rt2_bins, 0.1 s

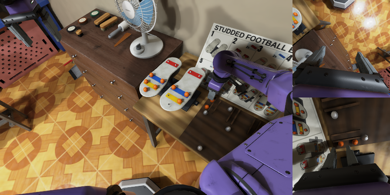R 494 -518 58, 0 0 -100, -69 72 0, 31. L 588 100 417, 0 0 -100, 0 100 0, 94. Base. Camera 111 -238 681, 56 5 -83, -10 -99 -13

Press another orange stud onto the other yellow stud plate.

0 128 128 123 128 128 128 172 128 128 128 128 128 128 0 128 128 128
